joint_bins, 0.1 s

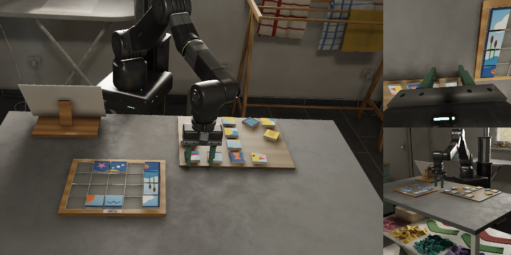R joints -49 60 44 0 77 26, 563 473 80, 0 0 -100, 39 -92 1, 55. Torso joints 456. Base. Camera 1543 732 862, -80 -24 -55, -32 94 6

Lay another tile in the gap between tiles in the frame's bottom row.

120 125 133 128 125 136 128 128 128 128 128
